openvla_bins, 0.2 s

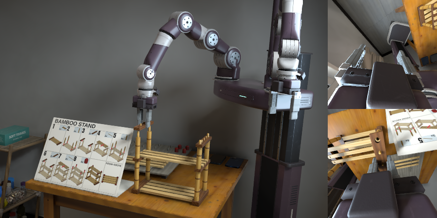R -86 65 1736, -5 98 20, -93 -12 35, 27. L 419 14 1423, -5 98 19, -45 -19 87, 94. Base. Camera 695, 5 -98 -19

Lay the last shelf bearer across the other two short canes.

129 131 128 128 128 128 0 128 128 128 128 128 128 255 128 128 128
